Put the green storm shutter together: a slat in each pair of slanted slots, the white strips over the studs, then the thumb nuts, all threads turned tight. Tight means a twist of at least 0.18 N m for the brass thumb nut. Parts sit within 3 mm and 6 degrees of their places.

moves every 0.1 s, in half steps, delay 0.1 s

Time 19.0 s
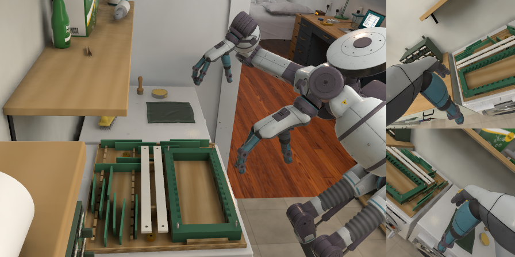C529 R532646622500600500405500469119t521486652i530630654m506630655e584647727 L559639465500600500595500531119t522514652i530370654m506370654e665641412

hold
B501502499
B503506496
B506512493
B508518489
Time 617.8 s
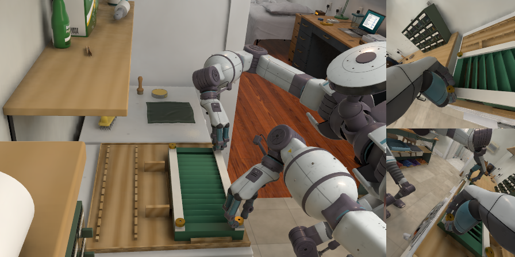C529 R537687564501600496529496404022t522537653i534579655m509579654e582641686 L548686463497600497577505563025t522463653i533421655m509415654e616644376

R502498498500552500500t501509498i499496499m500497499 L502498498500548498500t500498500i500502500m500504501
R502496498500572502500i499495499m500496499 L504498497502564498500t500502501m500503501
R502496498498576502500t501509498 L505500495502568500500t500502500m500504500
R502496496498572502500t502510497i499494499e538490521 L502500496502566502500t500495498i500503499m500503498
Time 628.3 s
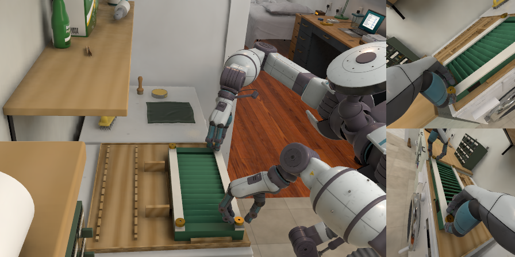C529 R537686563498600498459497409030t521533653i534583654m509583654e593639693 L548685462496600501600504503028t521466653i534418654m509417655e642648367

R498502502498426498500 L500502504496432500500t501501500i500499500
R498506502500426498500 L498504504496434498500e395484536
R496504502500440498500e454504468 L498504502496446498500
R498504500500458496500 L500504502496462500500
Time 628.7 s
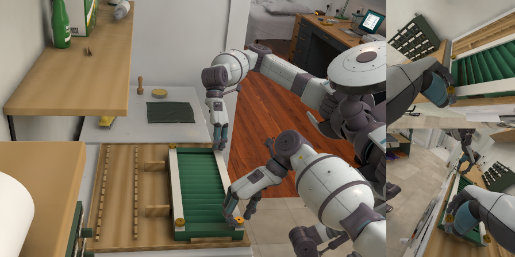C529 R537687563499600496512496401030t521533653i534583654m509583654e586641689 L548686462496600499587504550029t521467653i534417655m509417655e624645373

R502500498500478498500 L502502500496480500500
L502502500
hold
hold
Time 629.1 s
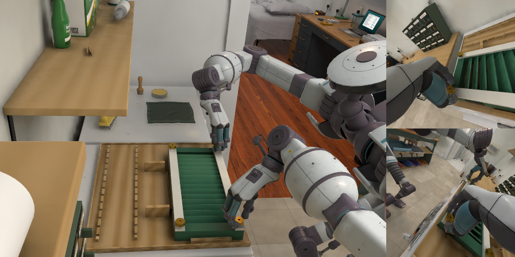C529 R537687563501600496531496405030t521533653i534583654m509583654e581641686 L548686462497600497576505565030t522467653i534417655m509417655e616643376

R500500502t500501500i500499500m500498500 Lt500498500i500503500m500502500
Rt500504500i500496500m500496500 L498502500502502498500t500495500i500505500m500505500
R500500502m500496500 Lt500495500i500505500m500505500
R500500500502504500500t500504500i500496500m500496500 L500500500500504500500t500498499i500501499m500501499
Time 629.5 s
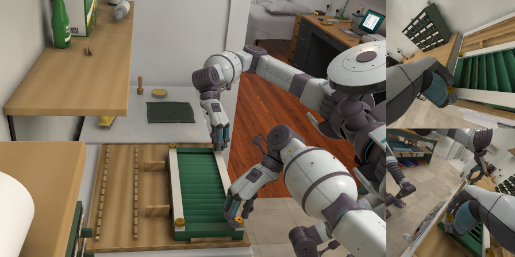C529 R537687564501600496531496405027t522534653i534582654m509582654e581641686 L548686462497600497577504564027t522466653i534419655m509418655e616643376

R500500500502518500500t500499500i499500500m501500500 L502500500500516500500t500494498i499502499m500503498
R500498500500534500500t500506499i499497499m500497499 L502498500500530500500t500492498i499502499m500504498
R502498500500556500500t501512497i499495498m500495498 L502498498500548500500t501488497i499505499m500506498
R502498500500572500500t501514496i499493498 L502498496502564500500t501486496i500505498m500508497
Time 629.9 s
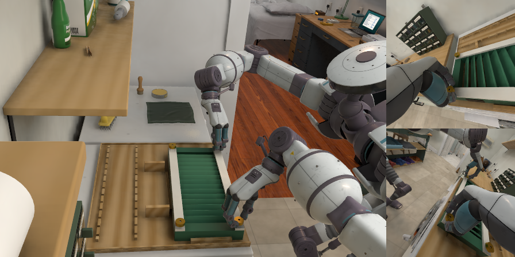C529 R537687564501600497518497402023t522536653i533580654m509579654e584641688 L548686462497600497584504554020t522461652i533423654m509419654e620644374

R504498498498576502500t502513496i499493498m500495498 L502498496502568502500t500485495i500505498
R502496496500572502500t503514496i499491498m500494498e540484523 L502498496502566502500i500505499m499509497
R500496498500570502500i499492498 L500498496502564500500t499486496
R500496498500570502500t503513497 L499498494504564500500
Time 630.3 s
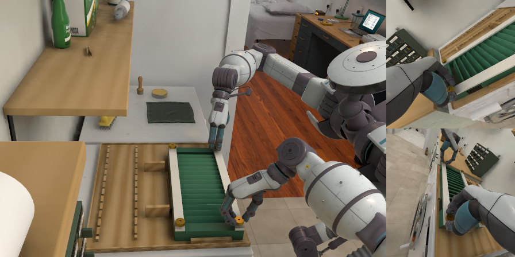C529 R537687564500600497464497407018t520539652i534578654m509577654e593640693 L548686462497600498600504509017t523460652i533425653m509420654e639647368

R500498498500570502500t503512497i499494498m499495498 L498498496504564500500t498487496i499504499m500508497
R502498498500572502500t503511497m499496498e475502489 L498498496502564500500t498488497i499502499m500506498e541498491
R500498498502574502500t503510498i499495499m500497499 L497500496502566500500t497490497
R500498498502578502500t503509498i499496499 L497500496504570500500t497491497i500501499m500505498
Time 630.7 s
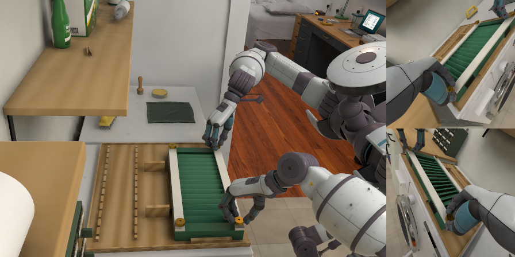C529 R537687564498600498422497438018t520538653i534577654m508577654e592639693 L549686462497600500592503462017t524460652i533426653m508421654e650649366

R500498496502582500500 L498500496504574498500t497491498i500501500m501504499
R500500496502582500500t503508498m500497499 L497500496502574498500t497492498
R500500496504582500500t503507498i499496499e407460418 L496500498502574498500t497491498
R500500496504582500500m500498499 L496500498502574498500t497491498e449502508
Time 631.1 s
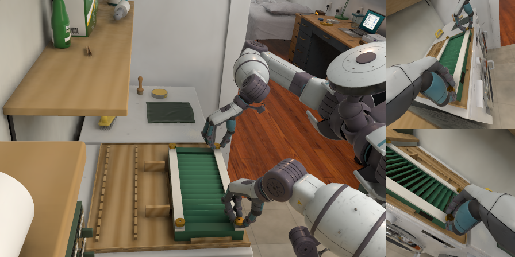C529 R538687564497600499400497493019t520538653i534578654m509577654e578635682 L549686461498600503560504420018t523461653i533425654m509420654e649650366

R498500496504578500500t503506499e419448402 L496502498502570498500t497492498i499500500m500503499
R498500496504562500500e443442421 L496502500500556498500t497493498
R500500498504542498500t503507499m500497499e467448442 L498502500500538498500t497495498i500499500
R500500500504522498500 L498502502500520498500m499503499
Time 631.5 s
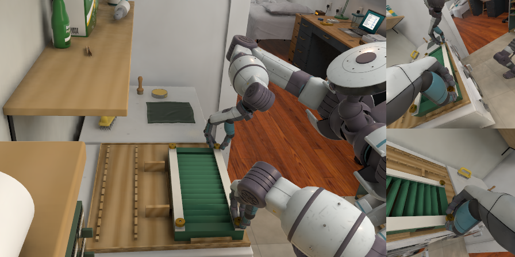C529 R538687563497600501411497546019t521538653i534578654m509578654e563625665 L549686461499600504515504401018t523461653i533425654m510420655e639650368

Lt497496499m499502499
Lt497494499i500501500m500503499
Rt502503499i499498499m500498499 Lt497491498i500502500m500504499
L500500500500500500500t497490497i500503499m500504498
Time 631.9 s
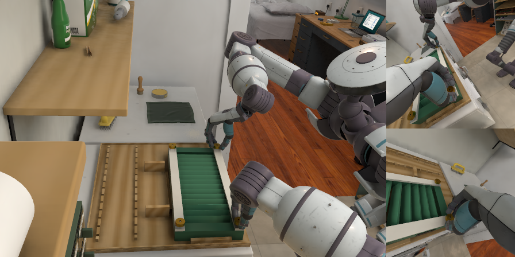C529 R538687563497600502416496554019t522538653i534578654m509578654e561621661 L549686461500600505506505400019t523462653i533424654m509420654e636651369

Lt497489497i500503499m500506498
hold
hold
Rt501503500i500498500 L498502502t498492498m499505499
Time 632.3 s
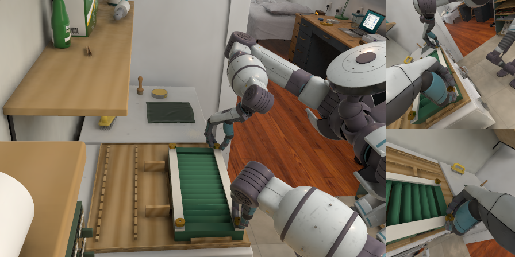C529 R538687563497600503416496554020t522538653i533578654m509578654e561621661 L549686461500600505506505400018t522461653i534425654m510420654e636651368

R500500500500496500500t500501500i500499500m500499500 L498502502500496500500t499497499i500501500m500502499
R500498500500482500500t500499500i500501500m500501500 L498500504500484500500t500501500i500499500m500499500
R500498502500466500500 L498500504500470498500
R500498502500444500500t500499500i500501500m500501500e549520562 L500498504500450498500i500498500m500499500
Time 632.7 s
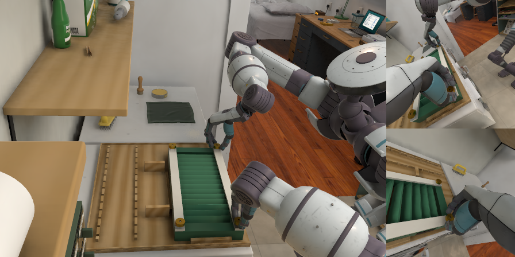C529 R538687563497600503413496549021t522537653i534579655m509578654e562622663 L549686461500600505511505401019t523462653i534425654m510420654e638651368

R500498502498426500500t500499500i500501500m500501500 L500498504498432500500t499500500m500499500
R500496504498418500500t500498500i500502500m500503500e587538595 L502498504500426502500t500501500i500497500m500497500
R499498506498416500500 L502498504500424502500t501502500i500497500
R498498504498416500500 L500498504500426502500t501501499i500498500m500499500
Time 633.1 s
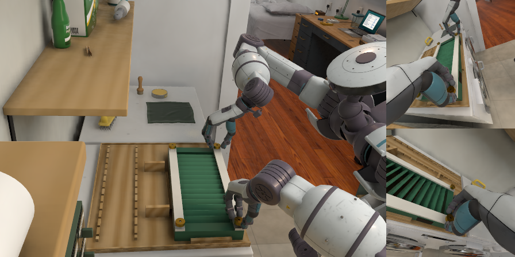C529 R537687563497600502400497501025t522535653i534580654m509580654e575627678 L548686461499600503554504416024t521465653i534423654m510418655e647650366

R498500502496418500500i500501500m500501500e581538564 L498498502500428502500
R496500502496422500500t500499500i500501500m500501500 L498500502500430502500t500501500i500498500
R498498502496426500500i500501500 L500500500500432502500
R498500500496428500500i500501500 L500500500498434500500e467488504
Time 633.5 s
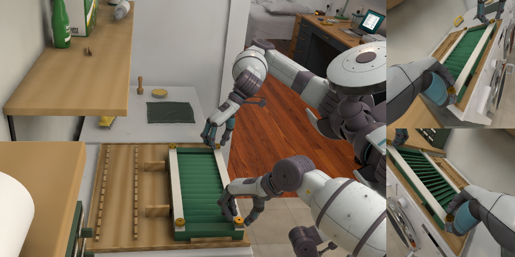C529 R537686564497600500418498443028t522534653i534582654m509582654e590635691 L548685462497600502590504456027t522466653i534420654m510417654e651649366

R496500500496430498500 L500502502498436500500t499500500
R496502502496430498500e500508500 L498500502498438500500i500499501
R498502502498430498500 L498502502498438500500t499501500
R500502500498430498500 L500502502498436500500
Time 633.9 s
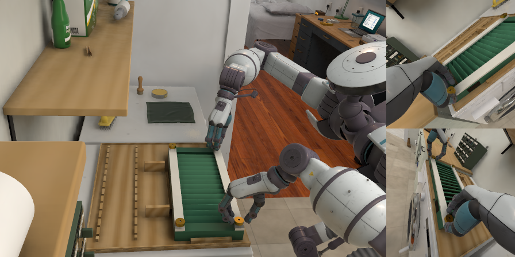C529 R537686564498600498458497409029t522533653i534583654m509583654e593638693 L548686462496600501600504503028t522466653i534418654m510417654e643647367

R500504500498426498500 L500504504496432500500i500499500
R498504500500426498500e450506468 L498504504496432500500e393484537
R496504502500438498500 L498504504496444498500
R498504500500456496500 L500504502496462498500
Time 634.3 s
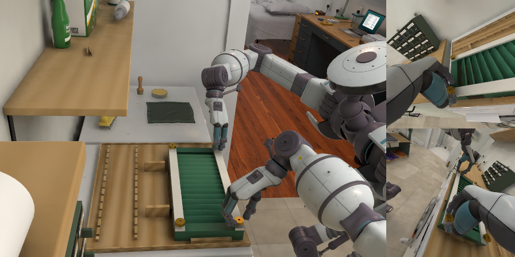C529 R537687564499600496511496401029t522533653i534583654m509583654e586640689 L548686462496600499587504550030t521467653i534417655m510417654e624645372

R502502498500478498500 L502500500496480500500
hold
hold
hold
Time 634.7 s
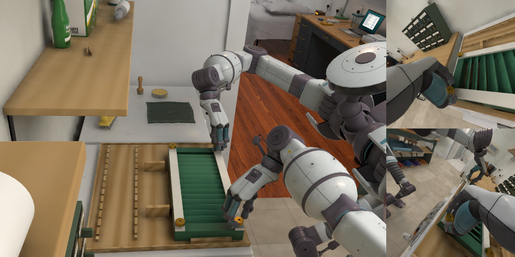C529 R537687564501600496531496405029t522533653i534583654m509583654e581641686 L548686462496600497576505565030t521467653i534417655m510417654e616644376

Rt500502500i500498500m500499500 L498502500500502498500t500498500i500502500
R498502502500502498500t500504500i500496500m500496500 Lt500495500i500505500
Rt500504500i500496500 L500502500
R500500500500504500500t500501500i500499500m500499500 L502500500502504500500t500496500i500504500
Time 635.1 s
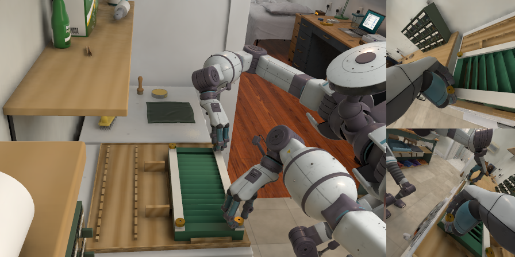C529 R537687564502600496530496405026t522535653i534581655m509582654e581641686 L547686462497600497577504564027t521466653i534419655m510417655e616644376

R502500498500516500500t500504499i500498499m500499499 L502500500502516500500t500496499i499502499m499504499
R502498498500534500500t500509498i499496499m500497499e526490517 L502498498500530500500t501489497i499505498m499508498
R502498500502556500500t500506498i499497499m500498499 L502498498500550500500t501485496i499507498m499510497
R502496500502572502500t501507498i499497499 L502498496502564500500t501486496
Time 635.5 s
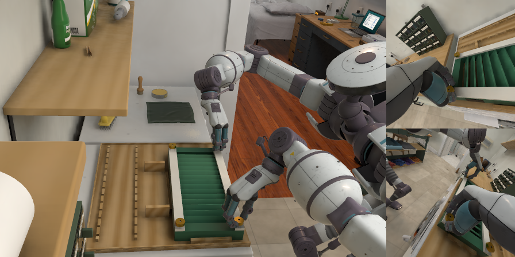C529 R537687564502600497517496402021t521537653i534579654m509579654e584641688 L548687462497600498584503554019t522461653i533423654m509419654e621644374

R504496498500574502500t502508498i499496499m500498499 L503498494502568500500
R502498498498572502500t503510498i499495499e538490521 L500498496502566502500t499488497
R500498498500570502500t503512497i499494499m499496499 L498498496502564502500t498490497i499503499m500506498
R500498498500570502500t503514496i499493498m499495498 L499498494504564500500t497491498i500502500
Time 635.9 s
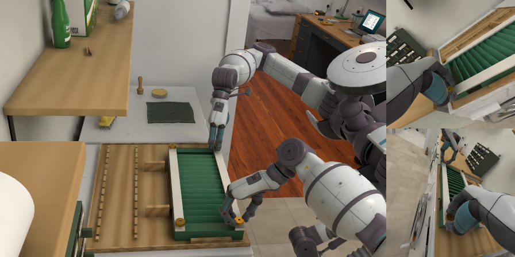C529 R537687564500600497464497407020t521538652i533579654m509578653e593639693 L548687462497600499600503509016t524460653i533426653m509420654e639647368

R500498498500570502500e494504497 L499498494504564500500t497492498i500501500m500504499
R500498498502572502500t503515496i499492498m500495498e473512487 L498498496504564500500t497494498i500501500
R500500498502574502500t503514496 L498500496502566500500t496495498i499500500m500503499e527500495
R498498498502578502500i499493498m500495499e440488461 L497500496502570500500t496496499i500499500
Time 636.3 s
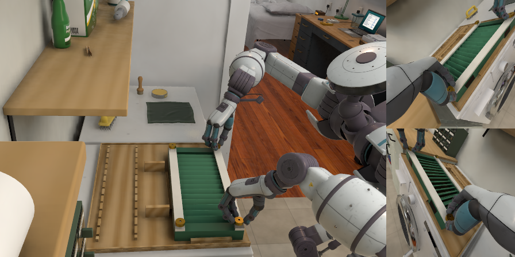C529 R537687564498600498422497437018t521539652i533579654m508577653e592639693 L549686462497600501592503462017t523461653i534426654m509420655e650649366

R500498498502582500500t503513497 L497500496502574500500t496497499m500502499
R498502496502582500500m500496499 L497502496504574500500
R498500496504582500500t503511497e409452416 L497500496504574498500t497496499e461500507
R500500496504582500500t503511497i500495499m500497499e411442405 L496502498502574498500t497494499
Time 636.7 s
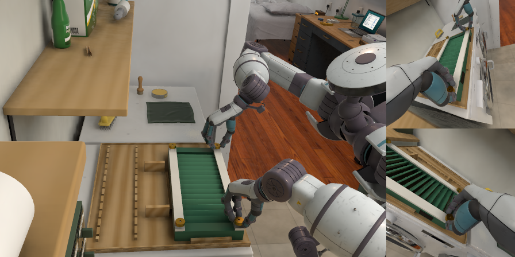C529 R538687564497600499400497492018t521538653i533578654m509577653e578636682 L549686461498600503560504420019t522462653i534425654m509420654e649650366

R498500496504578500500t503510498e419450404 L496502498500570498500t497493498i500501500
R498500498504562500500t503509498i499496499m500498499e443448419 L496502498500556498500
R498502498506542501500i499496499e463452441 L496502500500540498500t497495498
R498500498504522498500t504508498 L498502502500520500500
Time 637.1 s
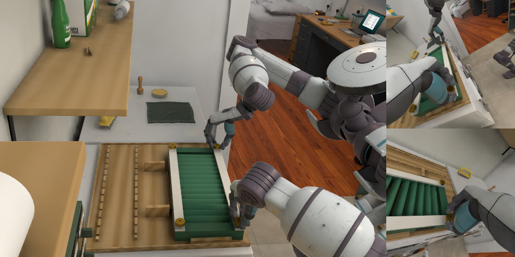C529 R538687563497600501411497546019t520538653i534578654m509577654e563625665 L549686461500600505515505401019t522462653i534424654m509420654e639650368

Ri500497499 L498502502500506500500
Rt504507498 Lt497494498m500503499
R498502500502500500500 Lt498492498i499502499m500504499
hold
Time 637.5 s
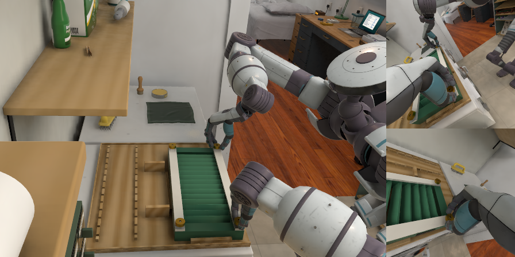C529 R538687563497600502416497554019t521538653i534578654m509578654e561622661 L549686461500600505506505400019t522462653i534425654m509420654e636651368

L498500500t498491498
hold
Rt503509498i499496499m500497499
Lt497492498
Rt502507498m500498499 Lt498494499
Rt501503500i500499500m500499500 L498502502t499498500i500501500m500501500
R498500500500496498500t500499500i501500500m500501500 L498502502500498498500t500501500i500499500m500499500
R498500500500484498500i500501500 L498500502500486498500
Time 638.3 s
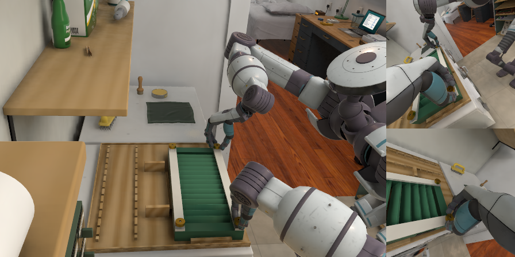C529 R538687563497600503416496554019t521538653i534578654m509577653e561622661 L549686461500600505506505400019t522462653i533425654m509420655e636651368

R498498500500468500500t500499500i500501500m500501500 L498498504500472500500i500499500m500499500
R500496502500446500500i500502500m500501500e547516558 L500498504500452500500t500501500i500499500m500499500
R502498504500426500500t501499500i500503500m500503500 L502498504500434500500t500502500i500497500m500497500
R501498506498418500500e587538593 L502496504498426502500t500502499i500497500m500498500
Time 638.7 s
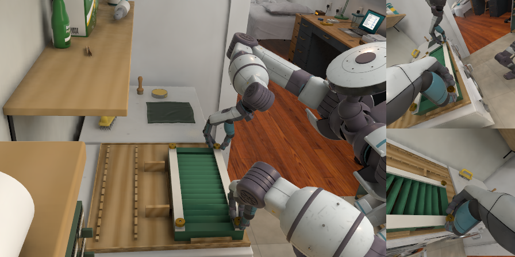C529 R537687563497600502405497532023t521536653i534580654m509579654e566624668 L548686461500600505527504404023t522464653i533423654m509419655e641650367

R499498506498416500500t500499499 L500496504500424502500
R498498504496416500500t500499500 L500498504500424502500
R496500502496418500500e581540564 L498500500500428502500
R496498502496422500500t500499500i500501500m500501500 L498498500500430502500t500500501i500499500e502488500
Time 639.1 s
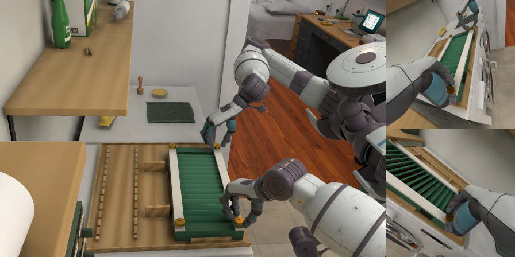C529 R537687564497600501404498471027t522535653i534582654m509582654e583633686 L548686462498600503574503433027t522466652i533420654m509417655e651649366

R498498500496424500500t500499500 L500500500500432500500
R498500502496428500500m500501501 L500498502498436500500
R496500502496430498500 L498500502498436500500i500499500
R498502500498430498500e498508500 L498500502498436502500t500501500i500498500
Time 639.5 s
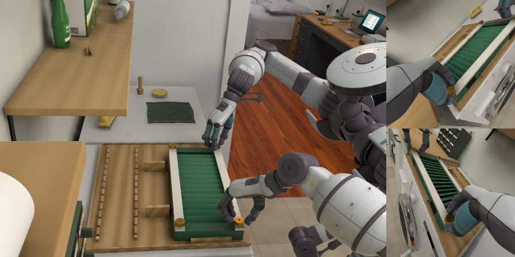C529 R537686563497600499435497424029t521534653i534583654m509582654e593638693 L548686462497600502597503478028t522466653i533419654m509417655e649648366

R498502500498430498500 L500502502496438500500
R500502500498430498500 L500502502496436500500
R498502502498426498500e458506477 L498504504496432500500
R498504502500424498500 L498502504496432498500
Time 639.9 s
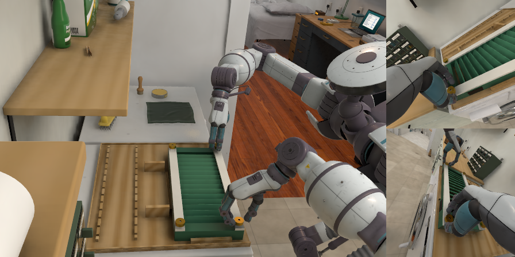C529 R537687564499600497482497402029t521533653i534583654m509583655e591640692 L548686462496600500597504525029t522467653i533417654m509417655e635646369

R498504500500436498500 L498504502496444498500
R498504500500454496500 L500504502496460500500
R500500500500476498500 L502502502498480500500e466492516
L502500500498494498500
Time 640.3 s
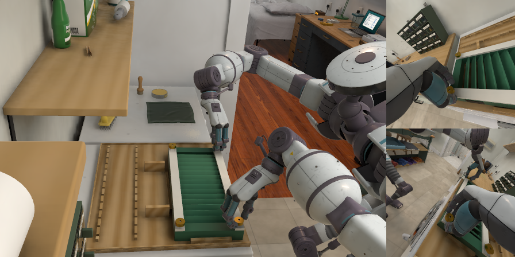C529 R536687564501600496528496404029t521533653i534583654m509583655e582642686 L547687462497600498578504562030t522467653i533417654m509417655e618644375

hold
hold
R500502498t500501500i500499500m500498500 L500502500498500500500t500498500m500502500
Rt500504500i500495500m500495500 L500502500t500495500i500503501m500505500
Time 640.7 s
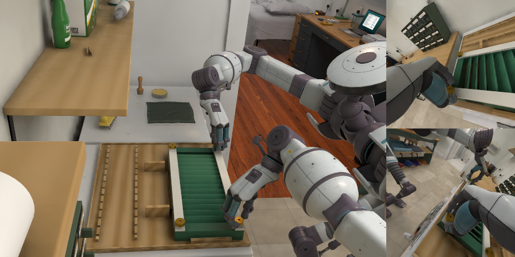C529 R537687564501600497531496405029t521533653i534583654m509583655e581642686 L548686462497600498577504564030t522467653i533417654m509417655e616643376

R500500498500502500500 L500502500498502500500m500505500
R500500498498506500500i500496500 L500500500500506500500i500504500m500501500
R502498500498518500500i499499500e517490510 L502500500500516500500i500501499m500502499
R502498500500534500500t501508498i499497499m500497498 L502498498500530500500t500495498i500502499m500504498
